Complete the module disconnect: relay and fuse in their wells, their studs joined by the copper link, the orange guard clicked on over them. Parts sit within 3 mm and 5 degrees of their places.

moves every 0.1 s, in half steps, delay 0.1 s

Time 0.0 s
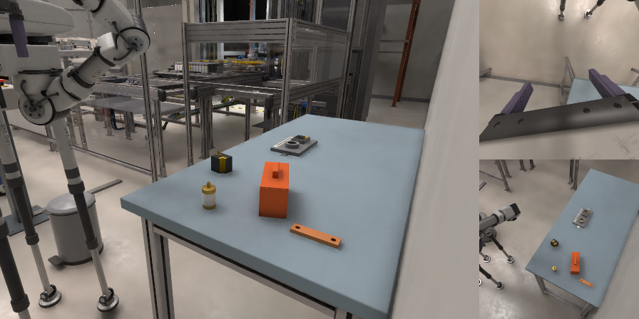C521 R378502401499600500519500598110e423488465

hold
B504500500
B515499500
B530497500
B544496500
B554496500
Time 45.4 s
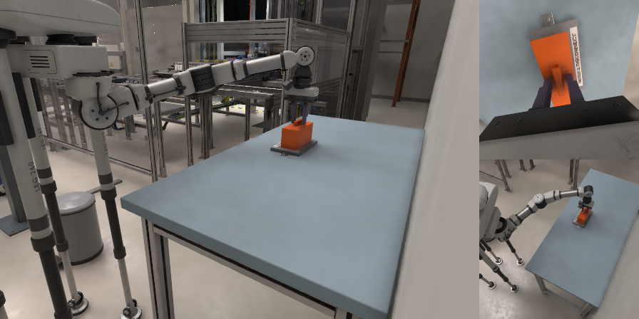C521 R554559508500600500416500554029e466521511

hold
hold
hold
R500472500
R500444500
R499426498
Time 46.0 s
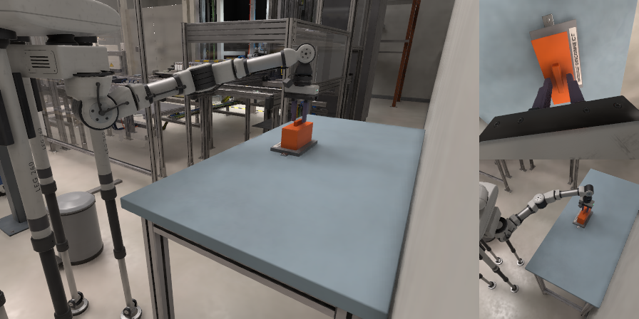C521 R554555508500600500416500554029e466520510

R500426500
R500442500
R500464500
R500484500
hold
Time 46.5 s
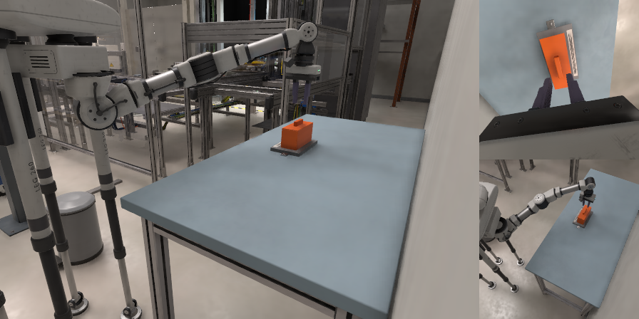C521 R554541508500600500416500554029e468511502

hold
hold
hold
hold
hold
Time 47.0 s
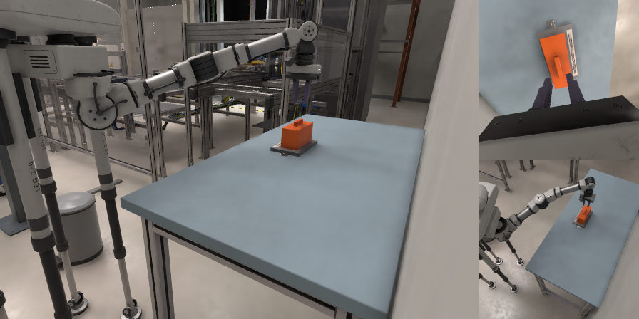C521 R554540508500600500416500554029e468511501

hold
hold
hold
hold
hold
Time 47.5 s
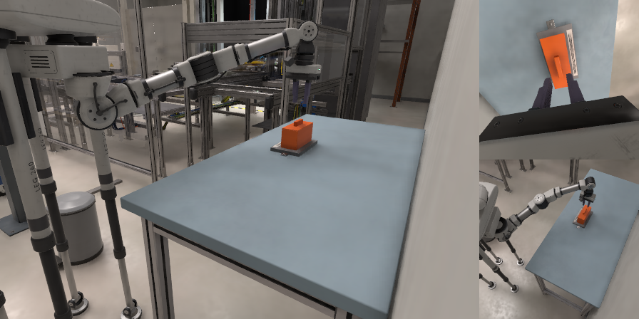C521 R554540508500600500416500554029e468511501

done
